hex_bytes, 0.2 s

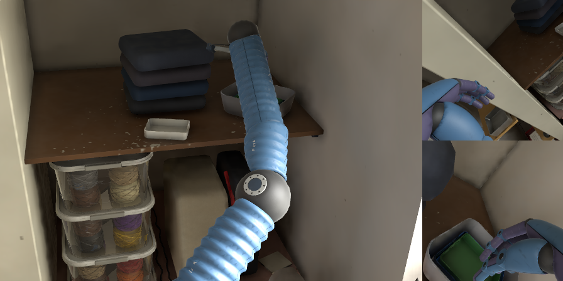R 126 618 1526, 3 98 19, 42 -18 89, 15, tips 15 26 144, 24 57 142, 6 56 142, -10 56 138. L -483 452 1017, 0 100 0, 24 0 -97, 116, tips 15 27 139, 23 -111 142, 6 -111 142, -10 -112 137. Camera 718, 1 47 88, 100 -2 0

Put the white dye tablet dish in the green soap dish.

80C7F6758800800800E158048108048008008008008008008008008007F47FF800800800800000800800800800800800800800800800800800
